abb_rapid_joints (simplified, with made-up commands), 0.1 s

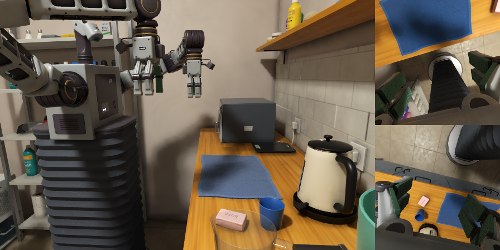R joints 3 117 22 122 -54 95 -139, 393 -340 394, 0 0 -100, 5 100 0, 97. L joints 110 21 -88 92 -71 98 -107, 507 -21 351, 0 0 -100, 0 -100 0, 112. Torso joints 425. Camera 565 -1004 434, -9 97 -21, 100 9 -3
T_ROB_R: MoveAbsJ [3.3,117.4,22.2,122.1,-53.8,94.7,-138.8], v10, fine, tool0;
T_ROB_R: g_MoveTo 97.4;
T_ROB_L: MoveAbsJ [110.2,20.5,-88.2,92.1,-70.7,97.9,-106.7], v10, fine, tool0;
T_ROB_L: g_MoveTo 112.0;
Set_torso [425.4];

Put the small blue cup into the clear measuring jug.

T_ROB_R: MoveAbsJ [-1.7,120.3,21.8,119.0,-55.4,89.3,-134.1], v200, fine, tool0;
T_ROB_R: g_MoveTo 82.5;
T_ROB_L: MoveAbsJ [110.1,20.5,-88.2,92.1,-70.8,97.9,-106.8], v10, fine, tool0;
